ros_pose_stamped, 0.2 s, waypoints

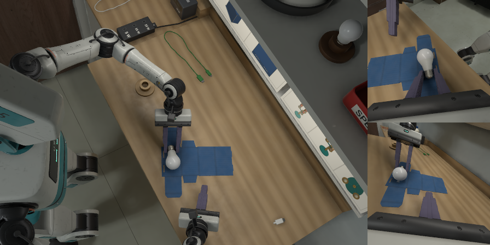R 606 -101 54, 30 79 -53, 95 -22 20, 0. L 505 71 18, -3 -56 -83, -100 6 -1, 34. Base. Camera 374 -364 1373, 13 37 -92, 99 -9 10
right_pose: {position: {x: 0.6064, y: -0.1013, z: 0.0536}, orientation: {x: -0.654, y: -0.581, z: -0.428, w: 0.227}}
right_gripper: {position: 0.0000}
left_pose: {position: {x: 0.5047, y: 0.0710, z: 0.0182}, orientation: {x: 0.656, y: -0.696, z: 0.202, w: 0.210}}
left_gripper: {position: 0.0340}
base: {forward: 0.0000, left: 0.0000, turn_left: 0.000}

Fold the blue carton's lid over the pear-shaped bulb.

right_pose: {position: {x: 0.6072, y: -0.0821, z: 0.0466}, orientation: {x: -0.654, y: -0.581, z: -0.428, w: 0.227}}
left_pose: {position: {x: 0.5022, y: 0.0734, z: -0.0017}, orientation: {x: 0.659, y: -0.697, z: 0.195, w: 0.207}}
base: {forward: -0.0001, left: 0.0000, turn_left: 0.000}
